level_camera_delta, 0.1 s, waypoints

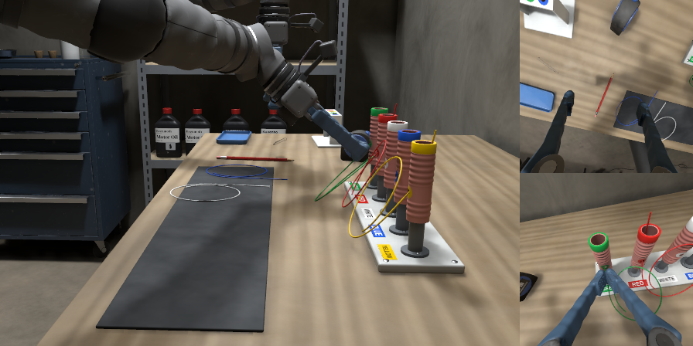R 170 192 860, 75 66 -4, -5 0 -100, 0. L 30 135 1101, 0 100 0, 7 0 -100, 124. Camera 270, 0 26 97, 100 0 0

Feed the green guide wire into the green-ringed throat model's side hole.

R502501499500500500500 L500501500
